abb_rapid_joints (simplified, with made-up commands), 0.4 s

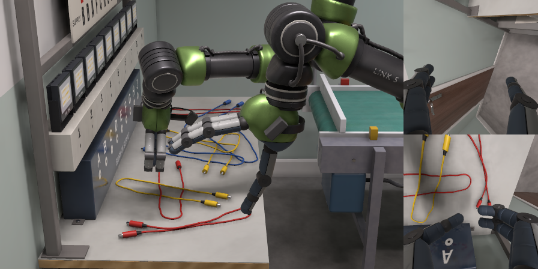R joints -23 11 84 -34 -97 -77, 526 -85 113, 8 13 -99, -15 98 12, 22, tips 0 -20 129, 12 20 130, -12 19 130. L joints 6 -25 140 0 -109 0, 389 252 260, 71 7 -70, -70 -7 -71, 126, tips 0 75 145, 12 -74 147, -12 -74 147. Torso joints 733. Base. Camera 367 1064 645, 5 -93 -37, -100 -4 -2
T_ROB_R: MoveAbsJ [-22.9,10.8,83.7,-33.7,-97.1,-77.0], v10, fine, tool0;
T_ROB_R: g_MoveTo 22.4;
T_ROB_R: Set_thumb [0.0,-20.1,129.2];
T_ROB_R: Set_index [11.5,19.5,130.4];
T_ROB_R: Set_middle [-11.5,19.2,130.2];
T_ROB_L: MoveAbsJ [5.5,-25.5,140.0,-0.2,-109.1,0.2], v10, fine, tool0;
T_ROB_L: g_MoveTo 126.1;
T_ROB_L: Set_thumb [0.0,75.2,145.4];
T_ROB_L: Set_index [11.5,-74.0,146.5];
T_ROB_L: Set_middle [-11.5,-74.1,146.5];
Set_torso [732.7];
Set_base [0.0,0.0,0.0];

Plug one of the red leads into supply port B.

T_ROB_R: MoveAbsJ [-30.7,22.8,58.1,-37.3,-87.7,-70.5], v300, fine, tool0;
T_ROB_R: g_MoveTo 22.7;
T_ROB_R: Set_thumb [0.0,-20.3,129.3];
T_ROB_R: Set_index [11.5,19.8,130.5];
T_ROB_R: Set_middle [-11.5,19.5,130.4];
T_ROB_L: MoveAbsJ [5.6,-25.6,140.1,-0.1,-109.1,0.1], v10, fine, tool0;
T_ROB_L: Set_index [11.5,-74.1,146.5];
Set_base [-0.1,-0.1,0.0];
